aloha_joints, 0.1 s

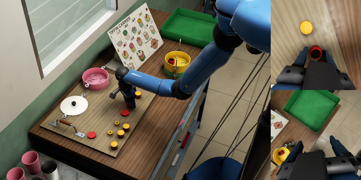R joints 20 18 115 0 -108 0, 548 -386 1149, 40 -15 -91, -34 -94 0, 94. L joints 20 17 70 9 -92 -119, 502 335 887, -3 -17 -98, -99 16 0, 56. Torso joints 832. Base. Camera -475 1077 2122, 57 -46 -68, -62 -78 0
[0.354, 0.298, 1.222, 0.152, -1.610, -2.084, 0.60, 0.349, 0.310, 2.012, -0.001, -1.886, 0.000, 1.00, 0.832, 0.000, 0.000, 0.000]

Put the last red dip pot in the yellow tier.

[0.354, 0.298, 1.223, 0.152, -1.610, -2.084, 0.40, 0.350, 0.310, 2.012, -0.001, -1.886, 0.000, 1.00, 0.832, 0.000, 0.000, 0.000]
